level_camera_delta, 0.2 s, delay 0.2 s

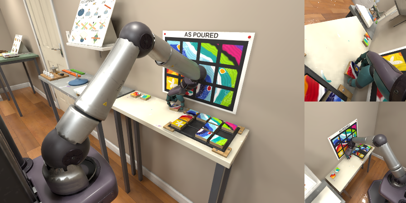R 117 419 778, 12 98 17, -83 0 56, 37, tips 15 11 124, 15 82 125, 7 44 74, -9 40 66, -21 39 60. Base. Camera 437, -1 45 89, 100 2 0

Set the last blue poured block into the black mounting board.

R500500500500500500479t500508500i501490500m500500499r499500499l500500499
